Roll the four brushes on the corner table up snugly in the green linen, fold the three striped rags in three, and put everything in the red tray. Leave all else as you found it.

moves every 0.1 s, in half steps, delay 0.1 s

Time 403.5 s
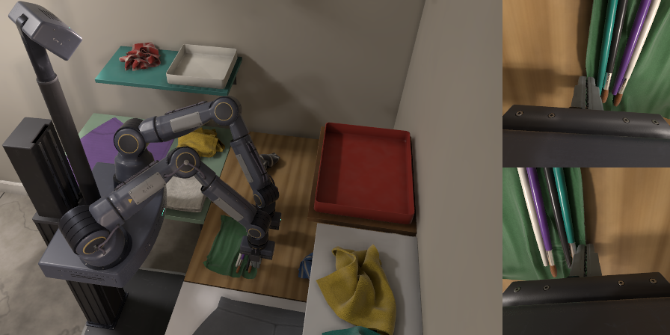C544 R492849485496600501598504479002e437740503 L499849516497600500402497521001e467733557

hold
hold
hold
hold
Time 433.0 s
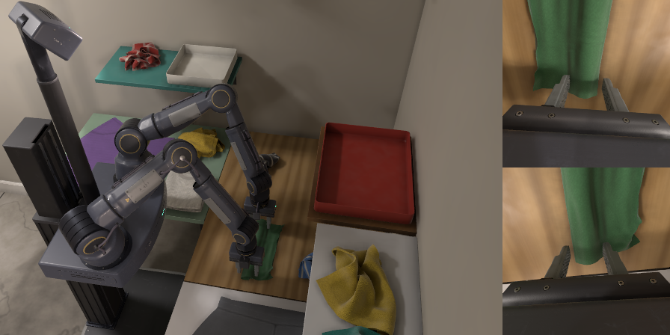C544 R485846476501600500598499479050e437729499 L496846527502600500402502520050e464727566

R497508499 L497508499
R497504499501500497494 L497504499501500497494
hold
R497498499500500500489 L497498499499500498489
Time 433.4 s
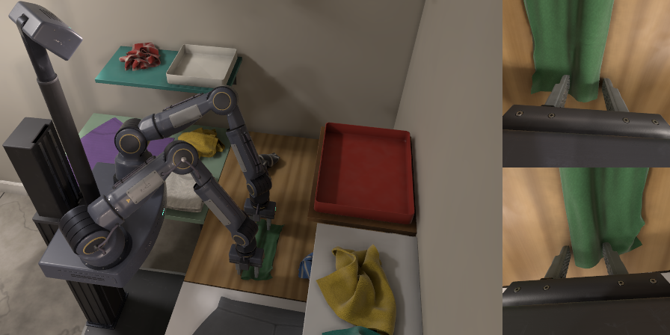C544 R485848476502600499598497479050e437730499 L496848527502600500402502520050e465728566

R496498500500500500500
R496500500500500500494 L496498500500500500495
L495498499
R497498499499500498497 L495498499499500498495
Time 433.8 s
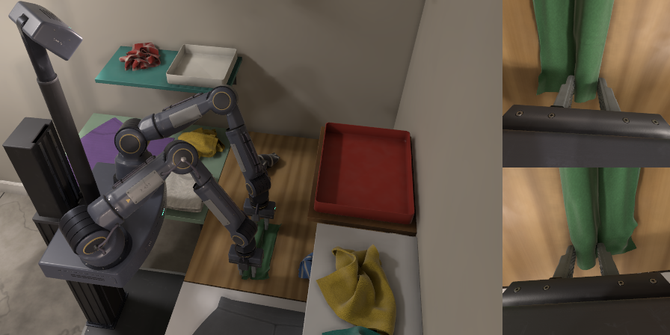C544 R485848476503600499598497479033e437730499 L496848527503600499402503520034e465728566

R497498499 L496498500
hold
hold
R499498498502500499495 L496498498502500499496
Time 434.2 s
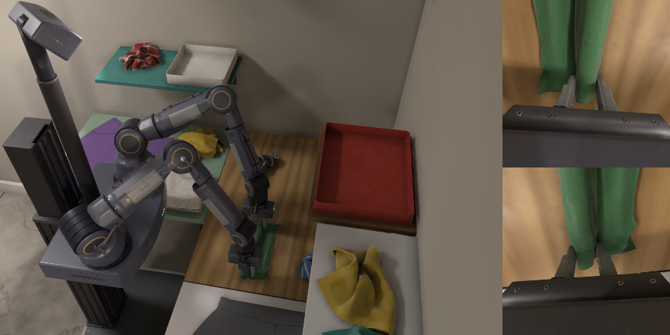C544 R484848476503600499598496479030e437730500 L495848527504600499402504520029e465727566

hold
hold
R497500499 L497500499
R497500499500500500497 L497500499500500500497
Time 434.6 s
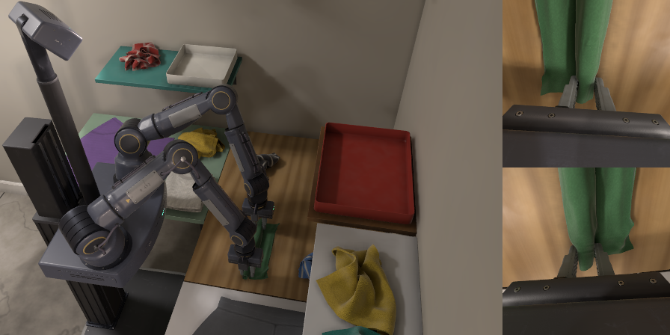C544 R485848476504600500598496479025e437730499 L495848527504600499402504520025e465727565

hold
L497498499
hold
R497498499500500500495 L497498499500500500495
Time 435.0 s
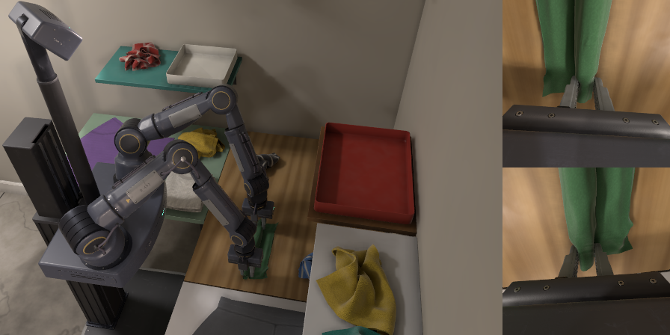C544 R484848476504600499598496479023e437730499 L495848527504600499402504520022e465727565

hold
L497498499
R499500498
hold
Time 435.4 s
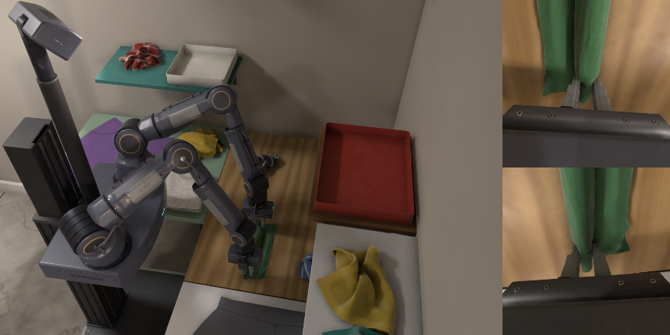C544 R484848476504600499598496479018e437730499 L495848527504600499402504520017e465727565

hold
R497498499
R499498498500500500491 L497498499500500500491
R499500498500500500491 L496498498500500500491
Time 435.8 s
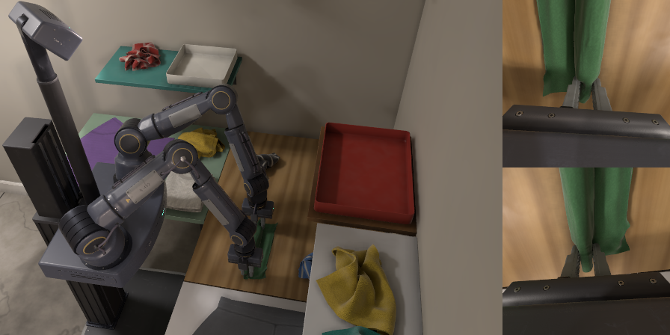C544 R484848476503600499598496479018e437730499 L495848528504600499402504520017e465727565

R499502498500500500491 L498500497500500500491
hold
L499498498500500500493
R499500498500500500493 L497498499500500500494
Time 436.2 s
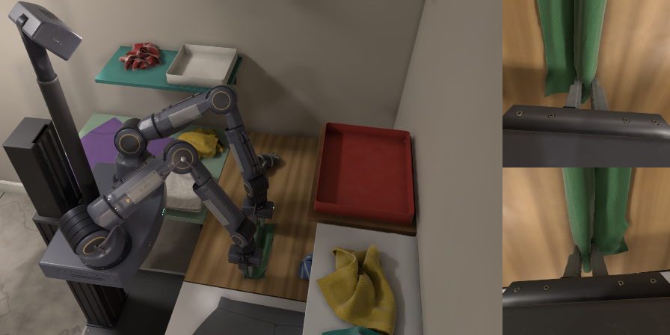C544 R485848476503600499598497479014e437730499 L495848527504600499402504520012e465727565

R499500498500500500493 L497500499500500500494
R501498497499500498493 L494500501501500502494
hold
hold
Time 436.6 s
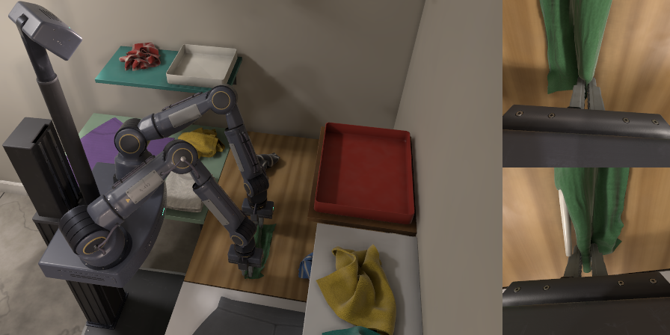C544 R485848476504600499598496479013e437730499 L495848527504600499402504520004e465727565

hold
hold
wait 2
R497496499 L499494498
R497492499 L499490498
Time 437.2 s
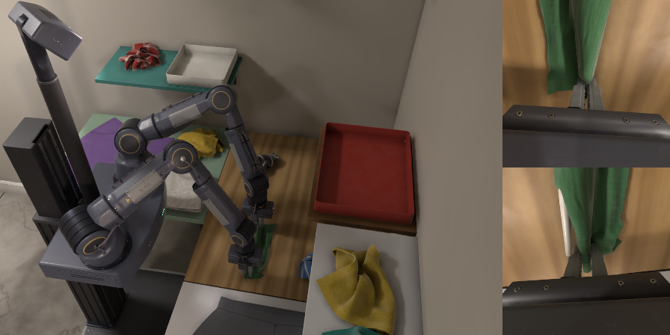C544 R485848476504600499598496479013e437730499 L494848527503600499402503520004e465727566

R499488498 L499486498
R499486498 L499486498
R500486500 L501486497
R500486500 L501486497
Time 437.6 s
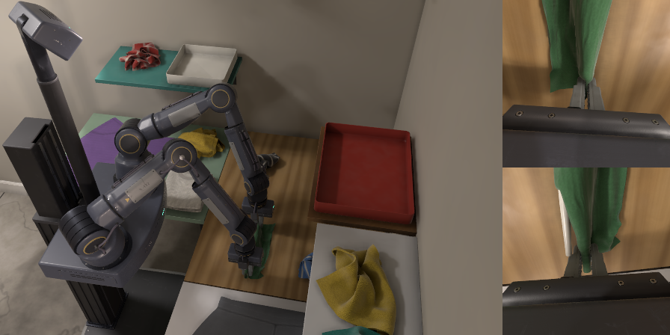C544 R485846476503600499598496479013e436729499 L495846527503600499402503520004e464725566

R500486500 L499484498
R497488499 L499486498
R497492499 L499492498
hold
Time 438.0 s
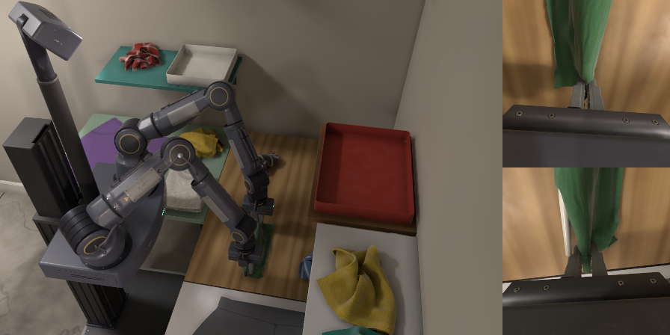C544 R485844476503600499598496479013e435727500 L495844527503600499402503521004e463724567

hold
hold
R499490498501498497500 L499488498500500496500
R499480498500498496500 L499478498499500494500
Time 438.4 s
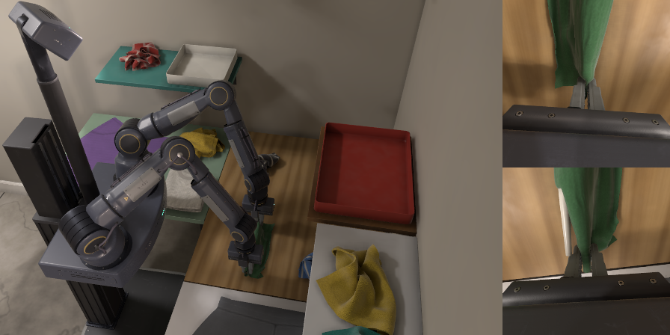C544 R485843476503600499598496479013e435727500 L495843527503600499402503521004e463723567

R500472500499500494500 L499472498499500494500
R500470500499500494500 L500472500499500494500
R502472499499500494500 L503472498499500494500
R501476497500500493500 L502476496499500494500
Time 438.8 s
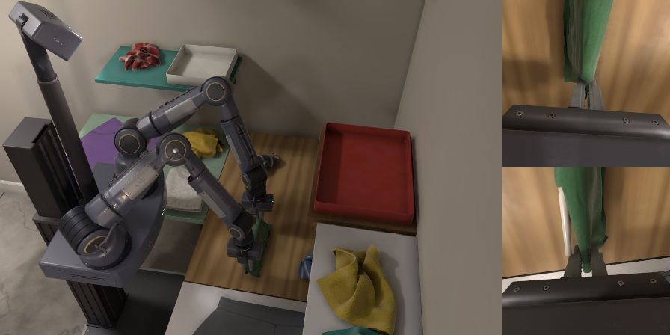C544 R485838476507600498598492479013e432723500 L495838527508600498402508520004e461719567

R504478495499500487500 L507478496497500488500
R508480498496500481500 L508480498496500481500
R510482497494500478500 L510482497495500477500
R510486497496500479500 L511486495496500479500
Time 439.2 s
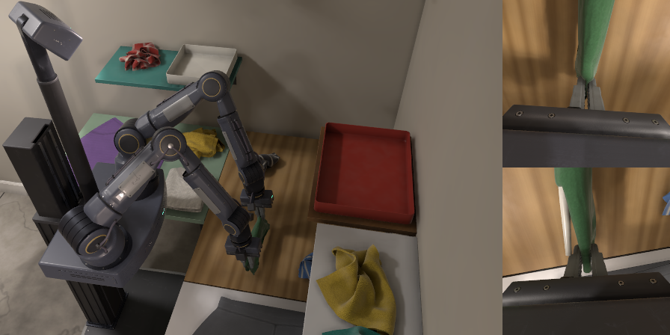C544 R487834475516599497596483479013e429718501 L497834527517599496404517520004e458713566

R510490497496498479500 L511488495496500479500
R508492498495498480500 L507492496496500479500
R502494499497500488500 L502494496
L498496497498500497500
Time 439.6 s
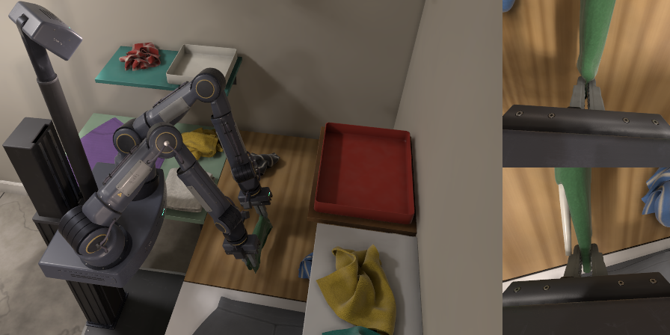C544 R489832475531595493593468481013e427714499 L500832526532595494407533520004e455707555

hold
hold
hold
hold
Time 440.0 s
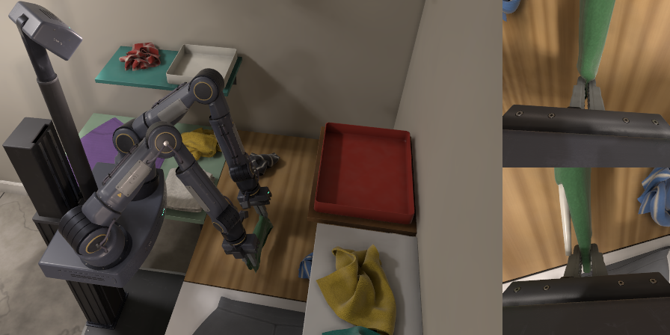C544 R489832475533594493592466480013e427713499 L500832526533594493408534519004e454706554

hold
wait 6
R500500500503500510500 L500498500503500510500
R500500500505500520500 L502500499505500520500
R500500500506498529500 L500500500506500529500
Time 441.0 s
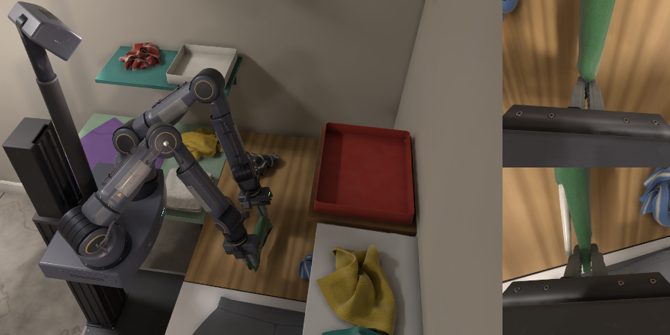C544 R489832475529596494593471480013e427714499 L500831526529596495406529520004e455707556

R500500500506498534500 L499500498506500534500
R501500497507500535500 L498500497507500535500
R501500497508500533500 L500500496506502534500
R501500497508500533500 L501500497506502534500
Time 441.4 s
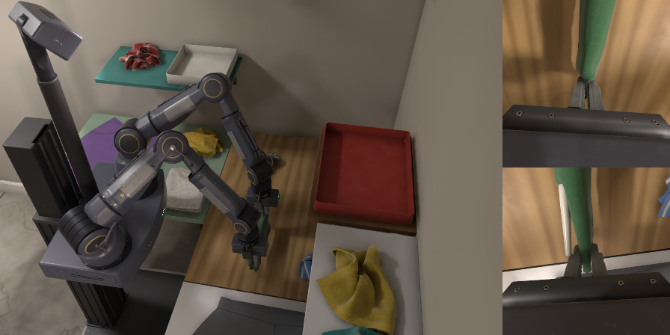C544 R490832475504600499598495479013e432721500 L500832526505600499402505520004e459716567

R502500499509500534500 L502500499506500534500
R503502498508500528500 L502502496507500526500
R505506497504500514500 L505506497504500514500
R507512496 L508512498
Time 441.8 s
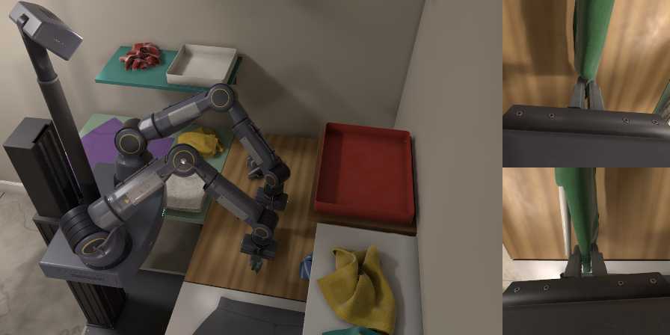C544 R491833474483598504596517480013e440729494 L501833526483599504404483521004e464726565

R511518498 L512518497
R517524497 L516522495
R519526496 L517524494
R519524496 L520524495
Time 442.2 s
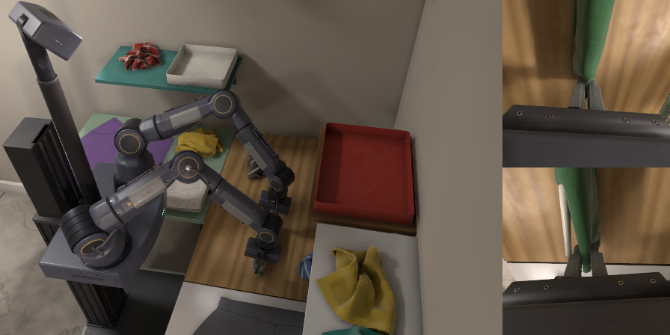C544 R494837474483598504596518480013e442733492 L504837525483598504404482521004e466731563

R517522494 L517522494
R517516494500500496500 L516518495500500496500
R516514495498500492500 L516514495499500491500
R516512495498500489500 L516512495497500488500
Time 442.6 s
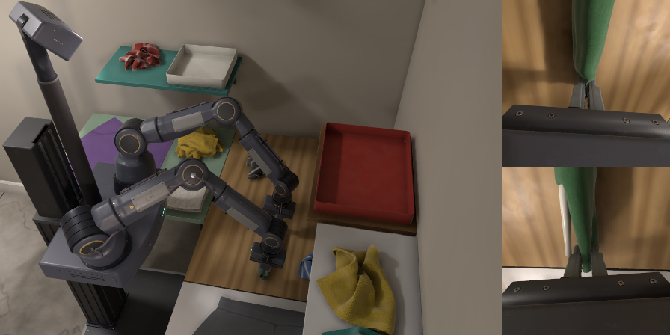C544 R498842473484599503597516480013e445739490 L509842524484599503403484521004e468736561

R516512495497500488500 L516510495497500488500
R516510495497500488500 L516510495497500488500
R514510496497500488500 L516510495497500488500
R514508496497500488500 L514506496498500489500
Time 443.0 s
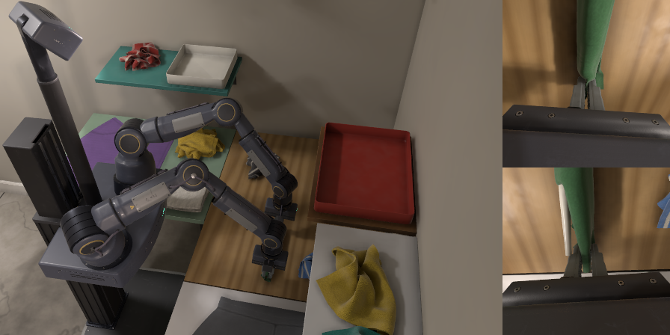C544 R502844472493600501598507479013e445740491 L512845523493600502402493521004e468737561

R514504496498500489500 L514504496498500489500
R516502495498500485500 L516502495496500486500
R516500495496500479500 L516500495495500480500
R514498496494500475500 L514498496494500475500
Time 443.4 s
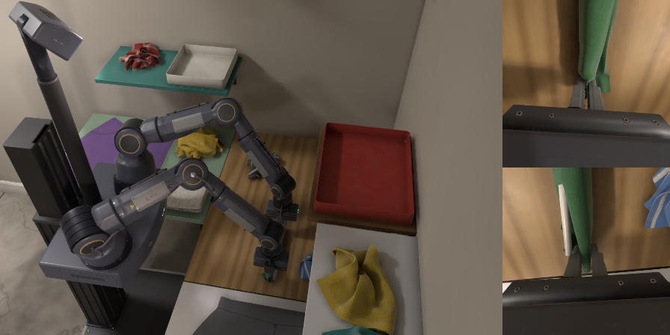C544 R506846471503600500598497479013e445740492 L516846523503600499402503521004e468736561

R514498496494500475500 L516498495495500473500
R516498495494500475500 L517496494494500475500
R519498496496498474500 L517498494494500475500
R517498497496498474500e496486500 L516498495494500475500
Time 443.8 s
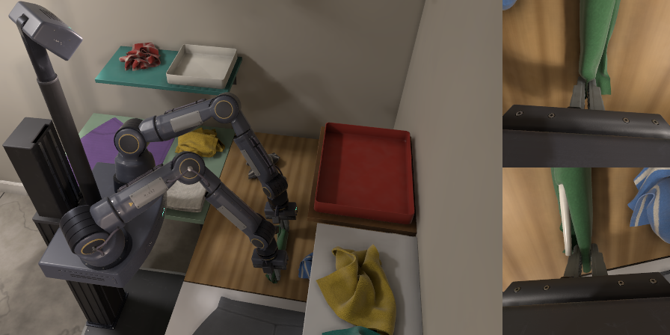C544 R509846470521598495595479479013e442737495 L520846522521598496404521520004e467731560

R516498495494500475500e500486493 L515498493494500475500
R514498496494500475500e501486490 L513498494494500475500
R511498495495500477500e504484484 L511500495494500475500
R510500497496500479500 L504504495496500479500
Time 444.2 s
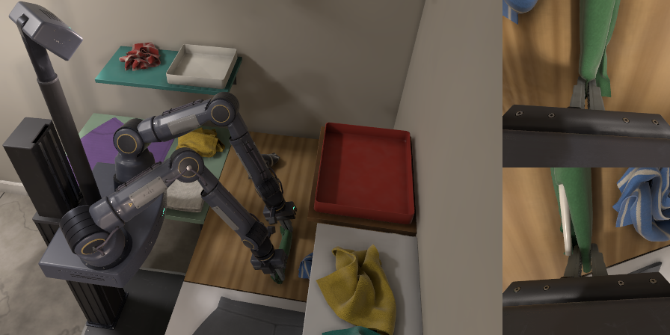C544 R513846470538592492590461481013e441734495 L524846521538592492410539519004e466727552

R507498496496500481500 L501504497497500483500
R504500495497500483500 L505496497497498483500
R503500498497500483500 L508490498497498483500e460536379
R502500499496500481500 L506494499495500480500
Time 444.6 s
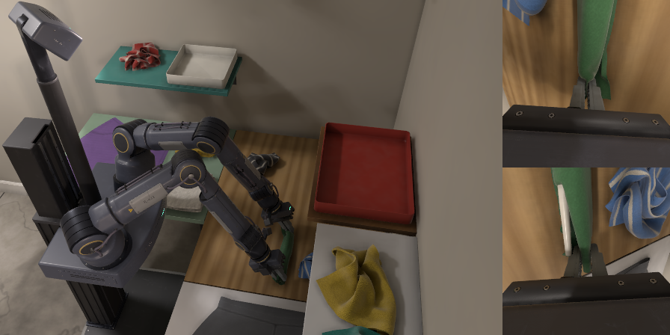C544 R515846469550586489584449482013e444729486 L525846520550586489416551518004e458727519

R503496501496500479500 L504498500495500477500
R503494501497500483500 L504496500499500482500
hold
hold
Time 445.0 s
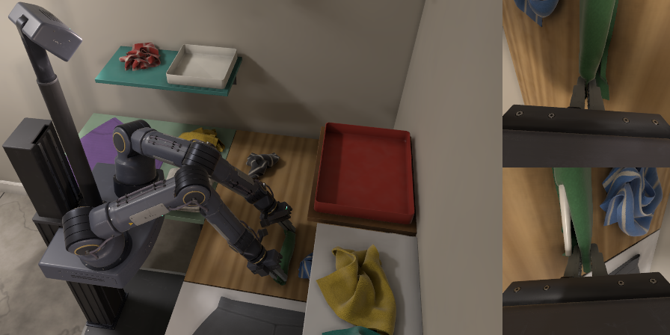C544 R515846469560579487577438483013e449728468 L526846520560579487423562517004e452736503

hold
hold
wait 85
L500496500500500500506
L502496499500500500511
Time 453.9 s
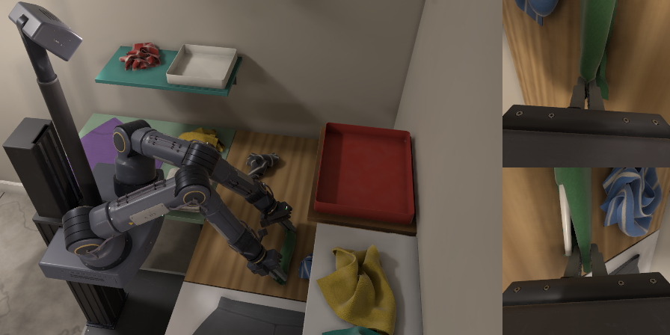C544 R515846469560579487577438483013e449728468 L526846520560579488423562517004e451736502

L503494498
L503494498500500500513
L504494500
L504494500499500498505
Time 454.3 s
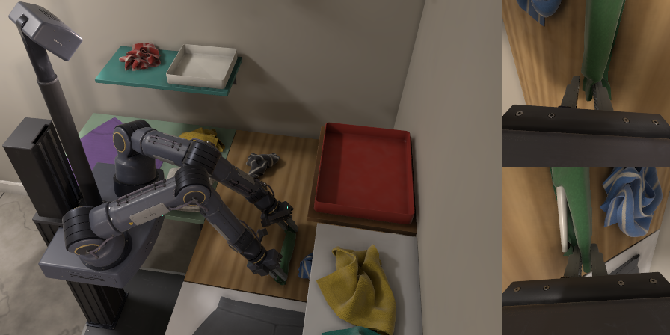C544 R515846469560579487577438484013e449728468 L527845520560579488423561517021e452735503

L504492500
L503494501500500500506
L502494499
L502496499
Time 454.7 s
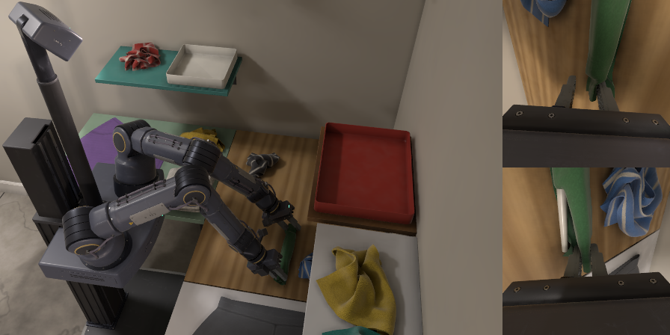C544 R515846469560579487577438484013e449728468 L528844520560579487423562517032e452735504

L502496499
L501496502500500500507
L498490513501500502500
L496484524500500504506
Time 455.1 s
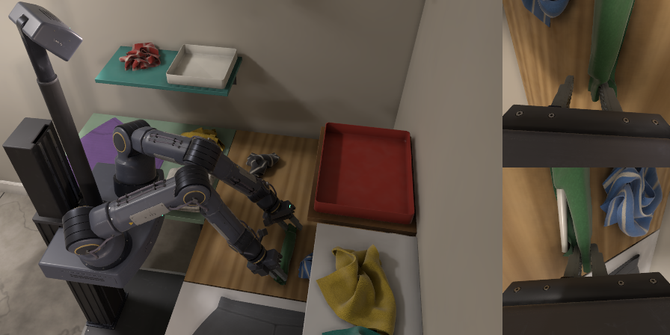C544 R515846469560579487577438484013e449728468 L529843520560579487423562517039e453734505

L493478530500500504500
L491476531500500504511
L486482523497502507500
L484484512495504508511
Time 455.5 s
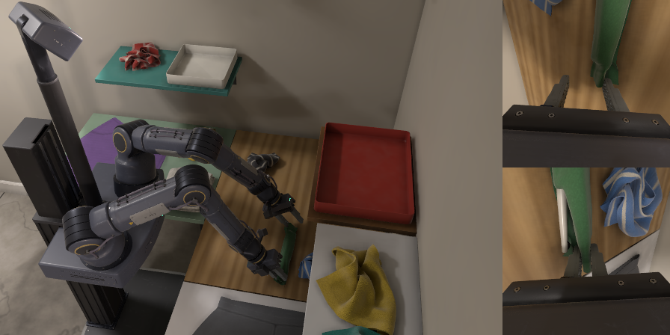C544 R515846469560579487577438484013e449728468 L528840526558581488421559517056e454728511

L482488509494504509500
L480488505494506509512
L478490506494506509500e505480532
L480490505494506509511e505484527
